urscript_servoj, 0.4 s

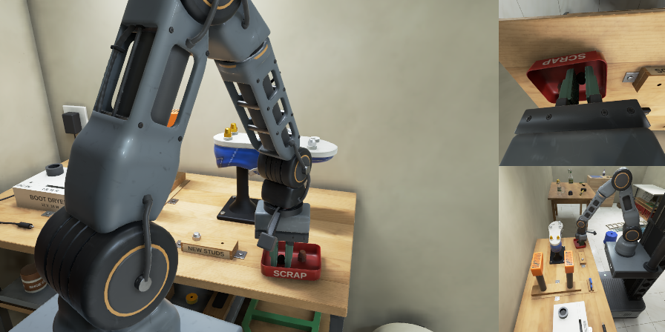R joints 17 20 131 0 29 -31, 377 -96 767, -1 0 -100, -25 97 0, 15. Torso joints 385. Base. Camera -197 -277 1203, 85 36 -39, 39 -92 -1
servoj([0.2921, 0.3420, 2.2949, -0.0035, 0.5144, -0.5446])
rq_move(216)
set_torso([0.385])
set_base([0.000, 0.000, 0.0000])

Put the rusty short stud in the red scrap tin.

servoj([0.2921, 0.3608, 2.2947, -0.0036, 0.4950, -0.5445])
rq_move(255)
set_base([0.000, 0.000, 0.0001])
